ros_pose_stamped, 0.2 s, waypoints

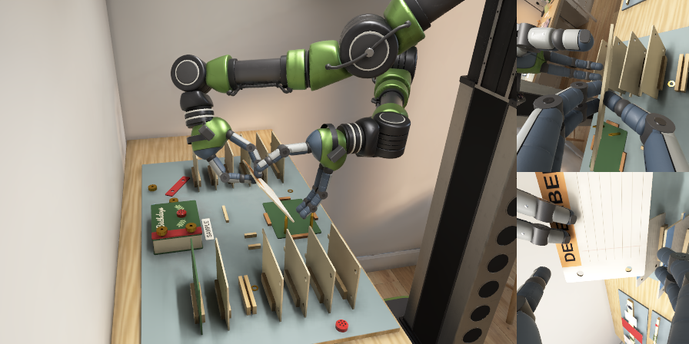R 505 166 1050, 77 10 -64, -64 7 -76, 120, tips 0 -69 145, 12 68 147, -12 68 147. L 556 115 1058, -66 52 -55, 70 15 -70, 0, tips 0 8 144, 12 -7 146, -12 -7 146. Base. Camera 726 867 1484, -21 -85 -48, -97 23 1
right_pose: {position: {x: 0.5054, y: 0.1657, z: 1.0499}, orientation: {x: -0.631, y: 0.647, z: -0.257, w: 0.341}}
right_gripper: {position: 0.1197}
right_thumb: {thumb_x: 0.0000, thumb_y: -0.0693, thumb_z: 0.1453}
right_index: {index_x: 0.0115, index_y: 0.0675, index_z: 0.1467}
right_middle: {middle_x: -0.0115, middle_y: 0.0675, middle_z: 0.1467}
left_pose: {position: {x: 0.5561, y: 0.1152, z: 1.0584}, orientation: {x: -0.646, y: -0.596, z: 0.075, w: 0.470}}
left_gripper: {position: 0.0000}
left_thumb: {thumb_x: 0.0000, thumb_y: 0.0076, thumb_z: 0.1444}
left_index: {index_x: 0.0115, index_y: -0.0068, index_z: 0.1462}
left_middle: {middle_x: -0.0115, middle_y: -0.0067, middle_z: 0.1463}
base: {forward: 0.0000, left: 0.0000, turn_left: 0.000}

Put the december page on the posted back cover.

right_pose: {position: {x: 0.5211, y: 0.1694, z: 1.0373}, orientation: {x: -0.628, y: 0.644, z: -0.266, w: 0.346}}
right_gripper: {position: 0.1198}
right_thumb: {thumb_x: 0.0000, thumb_y: -0.0687, thumb_z: 0.1458}
right_index: {index_x: 0.0115, index_y: 0.0678, index_z: 0.1466}
right_middle: {middle_x: -0.0115, middle_y: 0.0678, middle_z: 0.1466}
left_pose: {position: {x: 0.5562, y: 0.1155, z: 1.0584}, orientation: {x: -0.646, y: -0.596, z: 0.076, w: 0.471}}
left_thumb: {thumb_x: 0.0000, thumb_y: -0.0077, thumb_z: 0.1371}
left_index: {index_x: 0.0115, index_y: 0.0073, index_z: 0.1395}
left_middle: {middle_x: -0.0115, middle_y: 0.0076, middle_z: 0.1397}
base: {forward: 0.0002, left: 0.0001, turn_left: 0.000}
